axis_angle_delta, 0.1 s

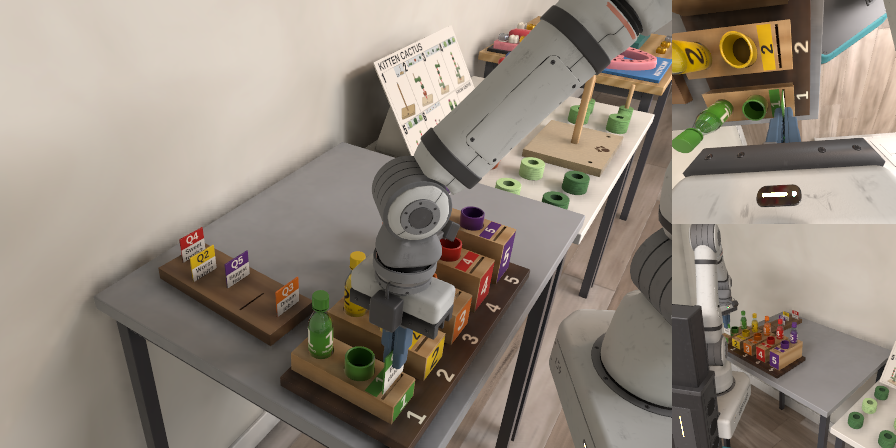R 424 77 885, 0 0 -100, -86 52 0, 2. Base. Camera 471 610 1417, 5 -84 -54, -100 -6 1

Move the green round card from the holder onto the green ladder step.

position: -0.1 0.0 -0.1; gripper: 0.0
